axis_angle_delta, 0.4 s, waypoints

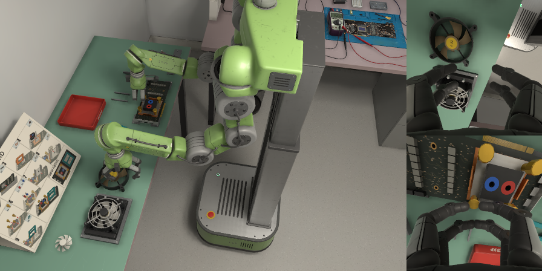R 537 -147 41, 7 1 -100, -23 97 0, 14, tips 18 -15 131, 18 15 131, -18 6 130, -18 -6 130. L 458 298 114, 0 0 -100, -97 -24 0, 61, tips 18 38 141, 18 -38 140, -18 -39 140, -18 39 140. Base. Camera 43 892 1295, 11 -57 -82, -98 -18 0

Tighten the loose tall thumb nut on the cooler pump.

right position: -0.1 -1.2 -0.2; rotation: 0.00 0.00 -1.00 34.6; gripper: 0.0; thumb: 0.0 1.0 -0.5; index: 0.0 -1.5 -0.8; middle: 0.0 -1.3 -0.8; ring: 0.0 1.2 -0.8
left position: 0.0 0.0 0.0; gripper: 6.1; thumb: 0.0 0.0 0.0; index: 0.0 0.0 0.0; middle: 0.0 0.0 0.0; ring: 0.0 0.0 0.0
base: 0.0 0.0 0.0
